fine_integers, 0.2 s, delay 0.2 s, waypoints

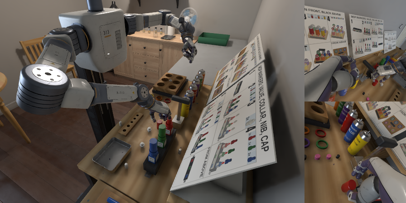R 450 -110 64, -2 4 -100, 68 73 1, 36, tips 14 21 124, 23 72 125, 6 73 125, -10 40 65, -21 39 59. L 456 154 284, -26 -72 -64, -94 34 0, 0, tips 33 -78 95, 28 -110 121, 5 -40 64, -9 -38 59, -22 -37 55. Base. Camera 684 -635 601, -37 71 -60, 89 46 -1
44994,-10965,6379,-11333,-28981,-419,3612,1424,2118,12386,2313,7205,12484,584,7254,12509,-989,4028,6508,-2110,3898,5911,45603,15356,28388,13472,-19275,6319,0,3305,-7806,9462,2839,-11036,12139,534,-4048,6425,-947,-3781,5873,-2182,-3722,5469,0,0,0

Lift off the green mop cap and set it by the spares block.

46031,-12773,13493,-20387,-23725,-372,3618,1436,2193,12386,2347,7200,12481,579,7252,12512,-993,4019,6476,-2077,3885,5972,45578,15362,28446,13652,-19294,6374,0,3310,-7812,9460,2849,-11152,12053,535,-4054,6425,-958,-3753,5823,-2194,-3706,5448,3,57,3
